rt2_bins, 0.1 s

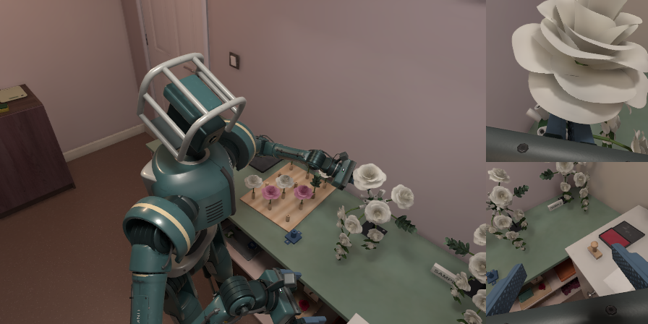R 439 -176 412, 63 59 -51, 68 -73 0, 110. L 529 377 354, 97 -2 -25, -12 -91 -41, 4. Base. Camera 451 -627 1147, -31 73 -61, 92 40 2

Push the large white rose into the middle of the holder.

0 128 128 128 128 128 128 0 132 127 128 128 128 128 254 128 128 128
